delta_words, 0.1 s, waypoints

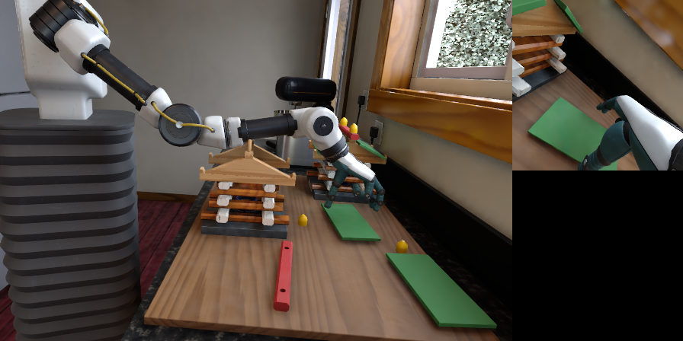R 254 296 771, 2 100 0, 100 -2 5, 96, tips 15 -11 123, 24 103 125, 6 105 125, -10 40 66, -21 39 59. Base. Camera 366, 2 28 96, 100 -6 0

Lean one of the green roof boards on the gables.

R left 3 down 14 ccw 1t500500500i500502499m500500500r500500500l500500500 B500500500
